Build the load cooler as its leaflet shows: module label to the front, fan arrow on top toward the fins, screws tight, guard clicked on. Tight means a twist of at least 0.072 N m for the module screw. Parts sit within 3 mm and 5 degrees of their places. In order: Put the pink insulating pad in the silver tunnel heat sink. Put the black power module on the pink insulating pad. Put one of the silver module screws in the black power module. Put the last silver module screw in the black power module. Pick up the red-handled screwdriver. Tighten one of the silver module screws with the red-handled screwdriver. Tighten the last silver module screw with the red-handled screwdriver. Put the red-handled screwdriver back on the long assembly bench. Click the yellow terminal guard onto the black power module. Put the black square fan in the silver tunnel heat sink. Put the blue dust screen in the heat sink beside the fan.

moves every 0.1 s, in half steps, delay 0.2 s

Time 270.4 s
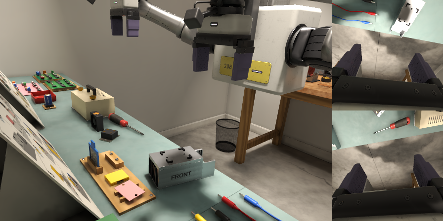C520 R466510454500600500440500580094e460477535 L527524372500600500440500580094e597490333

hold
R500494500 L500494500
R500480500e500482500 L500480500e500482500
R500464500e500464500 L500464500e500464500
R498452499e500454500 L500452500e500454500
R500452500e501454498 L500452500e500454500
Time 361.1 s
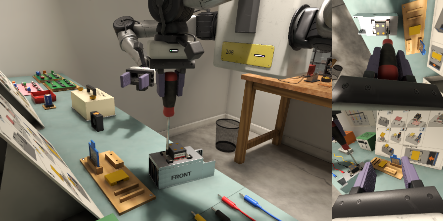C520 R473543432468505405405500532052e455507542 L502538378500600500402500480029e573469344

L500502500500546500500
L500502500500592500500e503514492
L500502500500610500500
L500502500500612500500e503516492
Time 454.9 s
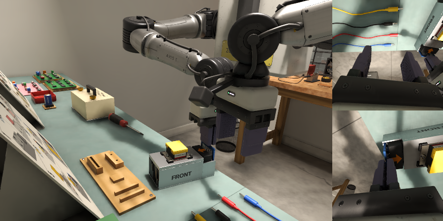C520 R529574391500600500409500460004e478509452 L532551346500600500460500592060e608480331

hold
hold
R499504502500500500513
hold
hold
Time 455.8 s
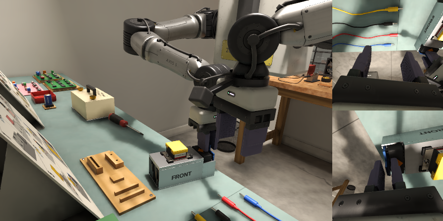C520 R529577391500600500409500460017e478510452 L532551346500600500460500592060e608480331

hold
hold
R500476500
R496454502500500500540
R480442510500500500540
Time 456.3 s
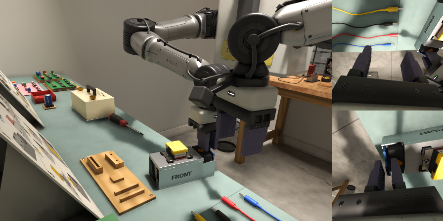C520 R529573391500600500409500459017e478509452 L533551346500600500460500592060e608480331

R462442521500500500540
R439450534500500500540
R422462544500500500532e450468563 Le500500500
R413470549e449470571
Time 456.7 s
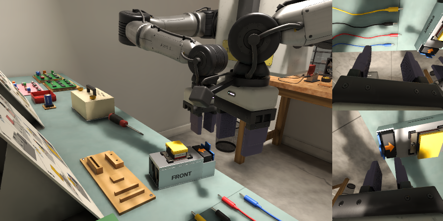C520 R519562396500600499409500460042e471502458 L533551346500600500460500592060e608480331

R411472548
R411474548
R411474548
R414476548
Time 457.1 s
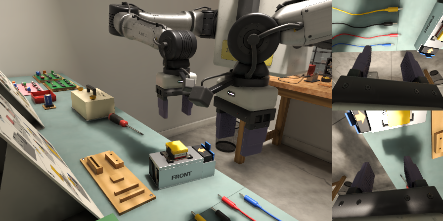C520 R503557405500600499409500460060e461497475 L532551346500600500460500592060e608480331

R422478544
R436482535
R455486524e490486537
R476492512
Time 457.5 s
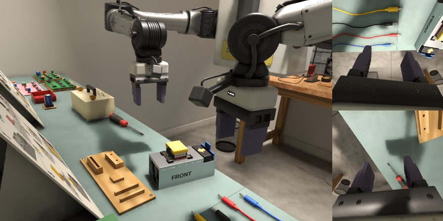C520 R486552414501600499409500459060e455494489 L532551346500600500460500592060e608480331

hold
hold
hold
hold
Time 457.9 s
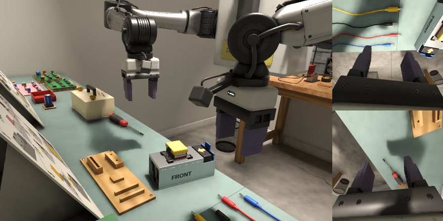C520 R483551415500600499409500459060e454493492 L533551346500600500460500592060e608479331

hold
hold
hold
hold
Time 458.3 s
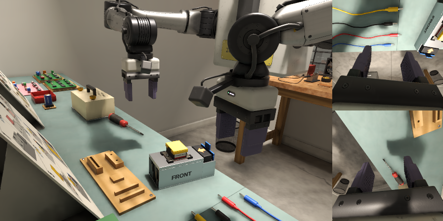C520 R483551415500600499409500460060e454493492 L532551346500600500460500592060e608479331

hold
hold
hold
hold
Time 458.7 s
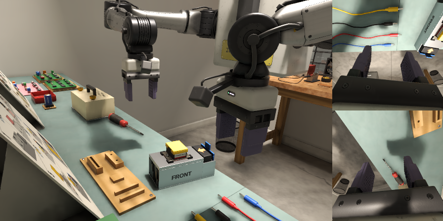C520 R483551415500600499409500460060e454493492 L532551346500600500460500592060e608479331

done
